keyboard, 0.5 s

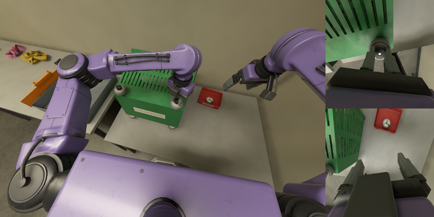R 318 349 315, -1 95 32, 100 0 3, 90. L 67 413 285, 0 100 0, 76 0 -65, 26. Base. Head 9 60. Camera 745, 0 86 51, 100 0 0

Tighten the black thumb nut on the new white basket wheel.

L> e28 x26
